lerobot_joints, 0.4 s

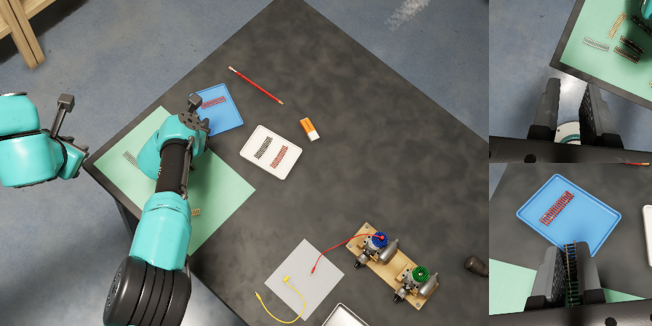R joints -19 71 55 99 -25 62, 865 79 60, 80 5 -60, 18 -97 17, 15. L joints -5 25 106 120 -31 51, 616 207 211, 52 11 -85, 8 -99 -8, 23. Camera 376 -253 1234, 37 15 -92, 54 -84 8
{"right_j1.pos": -19.1, "right_j2.pos": 71.1, "right_j3.pos": 54.6, "right_j4.pos": 98.9, "right_j5.pos": -24.8, "right_j6.pos": 62.2, "right_grip.pos": 16, "left_j1.pos": -4.9, "left_j2.pos": 25.4, "left_j3.pos": 105.7, "left_j4.pos": 120.1, "left_j5.pos": -30.6, "left_j6.pos": 50.8, "left_grip.pos": 24}

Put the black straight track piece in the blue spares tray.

{"right_j1.pos": -19.1, "right_j2.pos": 79.4, "right_j3.pos": 37.0, "right_j4.pos": 106.1, "right_j5.pos": -37.5, "right_j6.pos": 62.9, "right_grip.pos": 0, "left_j1.pos": -4.9, "left_j2.pos": 25.4, "left_j3.pos": 105.7, "left_j4.pos": 120.1, "left_j5.pos": -30.6, "left_j6.pos": 50.8, "left_grip.pos": 24}
